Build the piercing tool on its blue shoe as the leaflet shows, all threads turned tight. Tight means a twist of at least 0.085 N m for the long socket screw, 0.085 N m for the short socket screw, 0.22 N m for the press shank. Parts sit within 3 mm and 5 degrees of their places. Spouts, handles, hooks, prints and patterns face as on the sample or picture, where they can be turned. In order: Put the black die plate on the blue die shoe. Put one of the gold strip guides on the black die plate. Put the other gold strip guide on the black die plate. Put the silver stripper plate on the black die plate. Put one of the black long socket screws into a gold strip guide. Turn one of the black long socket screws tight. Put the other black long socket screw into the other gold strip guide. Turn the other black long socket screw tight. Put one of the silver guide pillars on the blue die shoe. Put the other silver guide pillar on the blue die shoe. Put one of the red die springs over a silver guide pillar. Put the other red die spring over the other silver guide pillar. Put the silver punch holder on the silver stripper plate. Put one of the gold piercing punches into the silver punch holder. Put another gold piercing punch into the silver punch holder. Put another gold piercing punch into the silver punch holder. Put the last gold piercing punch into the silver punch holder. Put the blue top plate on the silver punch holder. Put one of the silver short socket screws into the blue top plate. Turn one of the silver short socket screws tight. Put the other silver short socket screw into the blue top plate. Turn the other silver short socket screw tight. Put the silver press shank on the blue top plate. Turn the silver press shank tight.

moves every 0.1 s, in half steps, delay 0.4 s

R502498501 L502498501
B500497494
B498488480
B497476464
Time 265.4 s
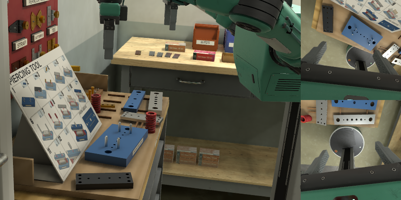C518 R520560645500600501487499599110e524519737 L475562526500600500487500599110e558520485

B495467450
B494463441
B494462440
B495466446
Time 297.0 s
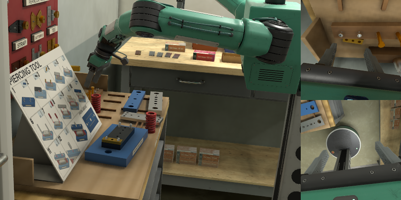C518 R534560715500600500515500599110e574525796 L445628673466593512469500405065e501546586

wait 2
L503498495
L502498494
L502498494
L502498497
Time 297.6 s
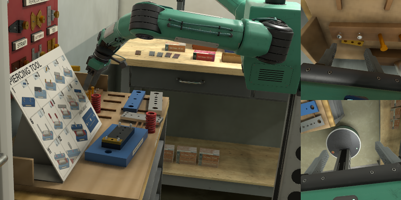C518 R534560715500600500515500599110e574525796 L445630673465593512469500405065e500546586

hold
hold
L498504499
L496512499
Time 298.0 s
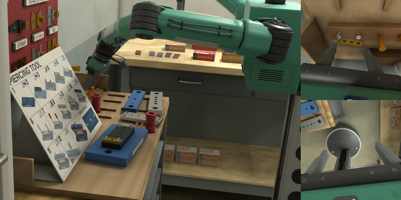C518 R534560715500600500515500599110e574525796 L445630672465593512469500405065e501546585

L494520501
L492524502
L492520502
L497514501
L498506499
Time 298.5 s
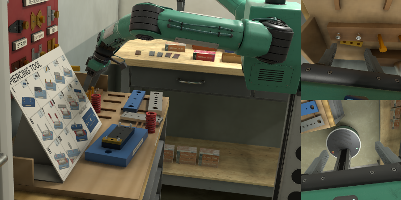C518 R534560715500600500515500599110e574525796 L444632672465593512469500405065e500548587

hold
hold
L504498498500500500460
L504498498499500502460
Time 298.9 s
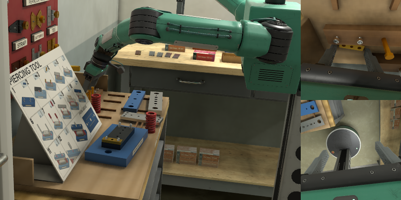C518 R534560715500600500515500599110e574525796 L443636673465593512469500405065e500551588

L501496498499500502460
L501498498500500500490
L501498498500500500490
L502498497500500500490
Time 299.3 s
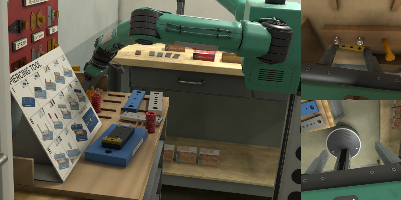C518 R534560715500600500515500599110e574525796 L442636673465593511469500405055e500551588

hold
hold
hold
hold
hold
